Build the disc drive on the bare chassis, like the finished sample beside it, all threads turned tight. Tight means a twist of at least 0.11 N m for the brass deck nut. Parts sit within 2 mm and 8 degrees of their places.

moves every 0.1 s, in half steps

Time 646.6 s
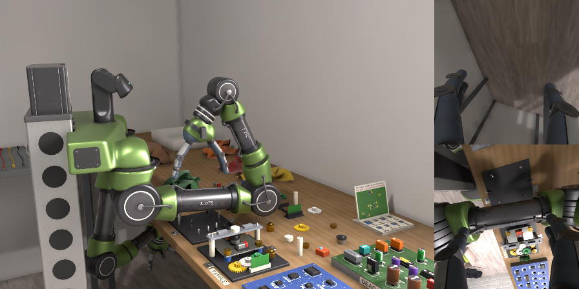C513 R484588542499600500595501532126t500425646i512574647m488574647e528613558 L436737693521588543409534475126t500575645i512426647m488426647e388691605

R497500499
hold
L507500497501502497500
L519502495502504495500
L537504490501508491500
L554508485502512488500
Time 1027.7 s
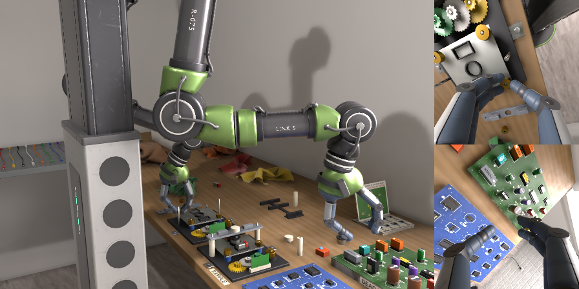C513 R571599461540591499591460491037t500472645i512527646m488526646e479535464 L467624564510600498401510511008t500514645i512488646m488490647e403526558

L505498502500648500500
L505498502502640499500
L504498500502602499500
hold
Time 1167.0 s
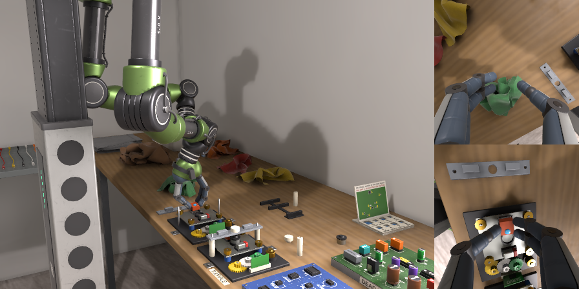C513 R478621566513597519588480543018t500483645i512519646m488519646e456536486 L479599625526596508472516405034t500526645i512475646m488475647e395536593

R503504501
R500504500
hold
R497504499
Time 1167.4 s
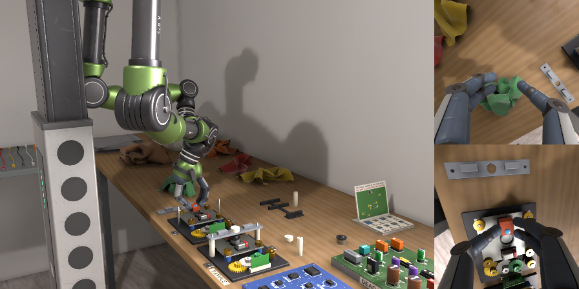C513 R478622566514597519588480543018t500483645i512519646m488519646e456536487 L479599625526596508472516405034t500526645i512475646m488475647e395536593

hold
R497502497t500510496i500489496m500489496
R495502498
hold
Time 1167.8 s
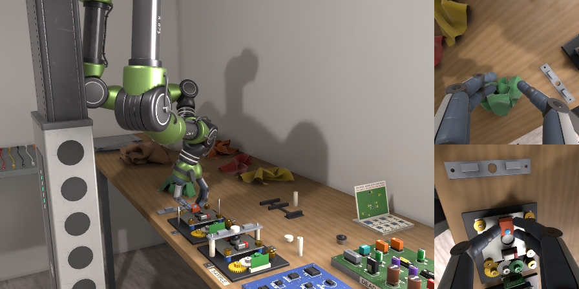C513 R478622566514597519588479543018t500483645i512518646m488518646e457536487 L479599625526596508472516405034t500526645i512475646m488475647e395536593

R497504497
R498504494
R499502492
R500502494
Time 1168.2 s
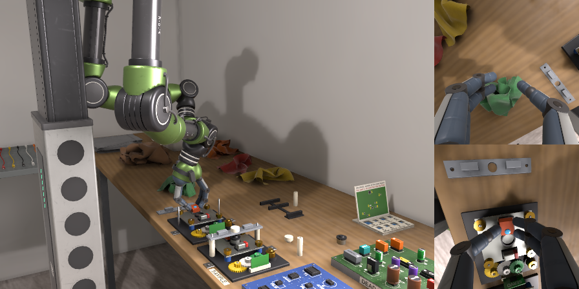C513 R478623565514597519588479543018t500483645i512518646m488519646e456536487 L479599625526596508472516405034t500526645i512475646m488475647e395536593

R499502496496500501500
R499504498486500503500
R501504502479500506500
R501506504475500508500
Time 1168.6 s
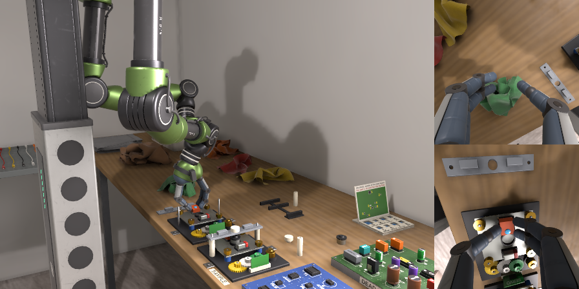C513 R478623566512599512588484544018t500483644i512519646m488518646e458536490 L479599625526596508472516405034t500526645i512475646m488475647e395536593

R500506504478500509500
R499504503485500506500t500509497i500488496m500493498
hold
hold
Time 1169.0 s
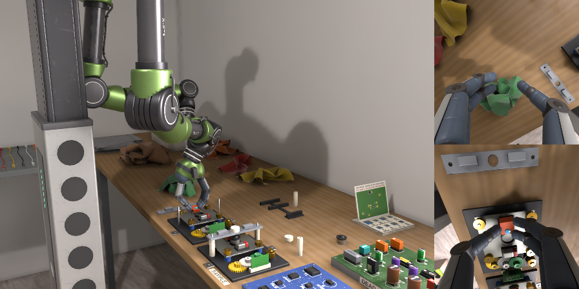C513 R478623566509600504589490545016t500483644i512519646m488515644e460537496 L479599625526596508472516405034t500526645i512475646m488475647e395536593

hold
R497500499
R497496499
R497492499
R497488499
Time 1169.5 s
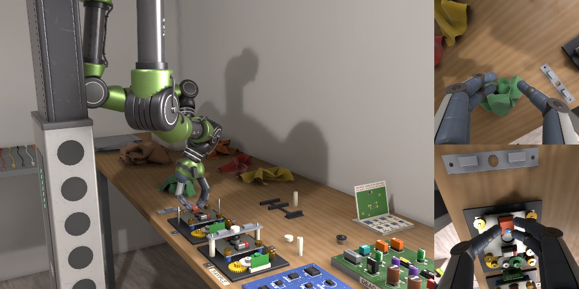C513 R478623566509600504589490545016t500484644i512518646m488515645e460537496 L479599625526596508472516405034t500526645i512475646m488475647e395536593

R497488499
R497490499t500506499m500496499
Rt500505499i500495499m500498500
Rt500506498
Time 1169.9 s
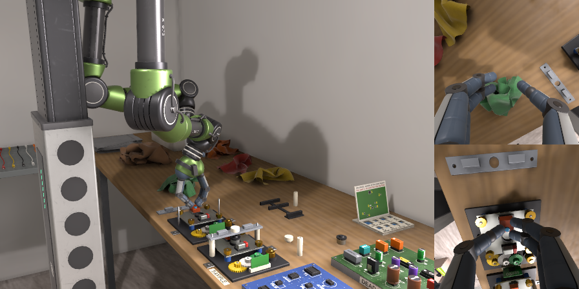C513 R478621566509600503589491545006t500489643i512515645m488510644e460537495 L479599625526596508472516405034t500526645i512475646m488475647e395536593

Ri500494498m500498499
Rt500506497
hold
hold
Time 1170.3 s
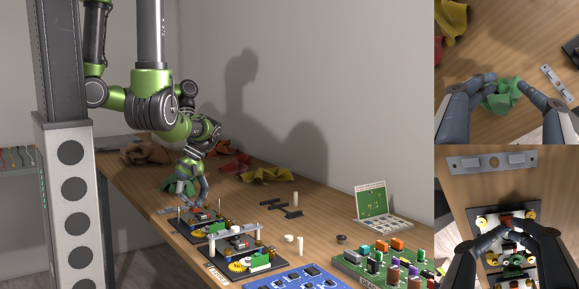C513 R478621566509600503589491545005t500490643i512516646m488509643e460537495 L479599625526596508472516405034t500526645i512475646m488475647e395536593

hold
R503482497500504500500
R512466491500512500500
R535460475500534500500
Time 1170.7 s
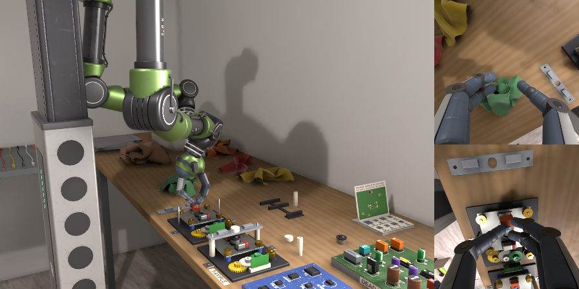C513 R479618565509600503590491542003t500491642i512515646m488509643e459537494 L479599625526596508472516405034t500526645i512475646m488475647e395536593

R557466458500558500500
R571478446500574500500t500504499i500494499m500498500
R578486441500580500500m500497500
R580492441499580498500t500495505i500502503m500502503
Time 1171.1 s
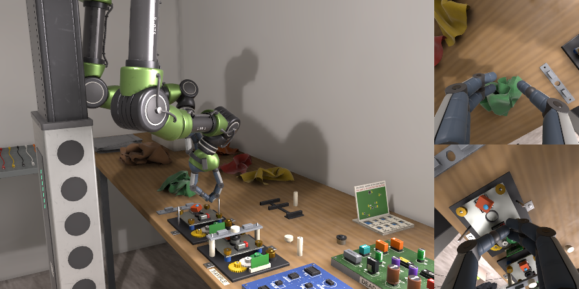C513 R491614557508600500600492503000t500496641i512507644m488507643e454536491 L479599625526596508472516405034t500526645i512475646m488475647e395536593

R580494441499582498500t500495505i500502503m500502503
R580496441499582498500t500497504i500500503m500501503
R561496454499564498500t500502501i500497501m500498501
R534498472t500503500i500495500m500496500
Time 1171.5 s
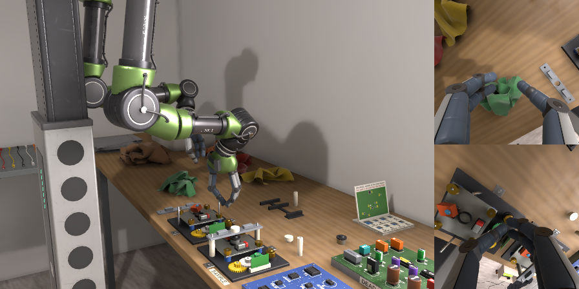C513 R503614548508600496592491462000t500493645i512508647m488509647e448536493 L479599625526596508472516405034t500526645i512475646m488475647e395536593

Rm500495500
Rt500504498i500496498m500496498
R499500498t500509496i500493497m500493497
Rt500512494i500490496m500491496
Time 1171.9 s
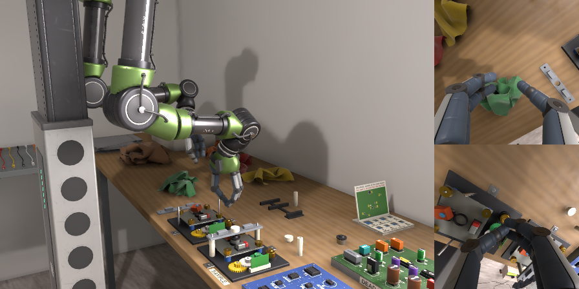C513 R504614548508600495591491459000t500496644i512504646m488504645e448536494 L479599625526596508472516405034t500526645i512475646m488475647e395536593

R494500502t500508496i500493497m500495498
R478498515503504497500t500500499i500501499m500502500
R457498532508508493500t500486501i500514501m500514501
R435498547510512487500t500476502i500520501m500520501
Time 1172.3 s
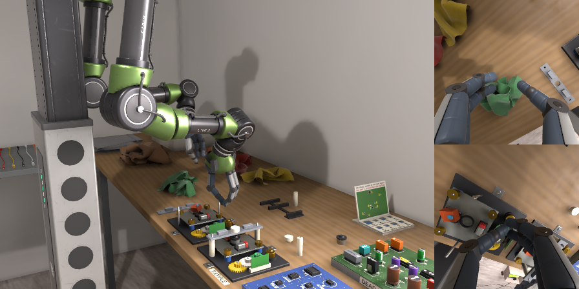C513 R500614551510599497589489456003t500490644i512510646m488511646e447535491 L479599625526596508472516405034t500526645i512475646m488475647e395536593

R421498557513514484500t500478502i500521501m500520501
R418498558513514484500
R420500558514512486500i500507500
R425502555514512486500
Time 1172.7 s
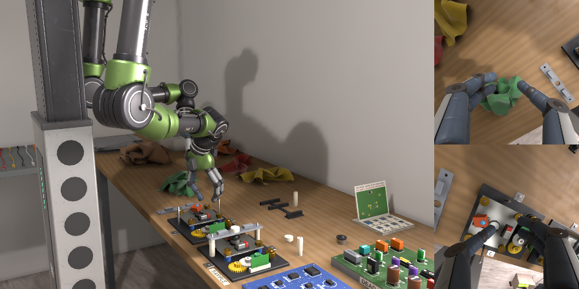C513 R487614560520598502584484449037t500472646i512527647m488527647e447533481 L479599625526596508472516405034t500526645i512475646m488475647e395536593

R431504549512512487500
R446510538509510490500
R465514525
R482514514
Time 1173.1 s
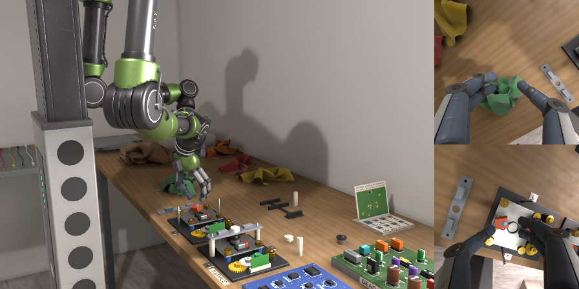C513 R479615566525597505581482444037t500472646i512527647m488527647e453532475 L479599625526596508472516405034t500526645i512475646m488475647e395536593

R491510506
R496504501502500499500
hold
R497500499
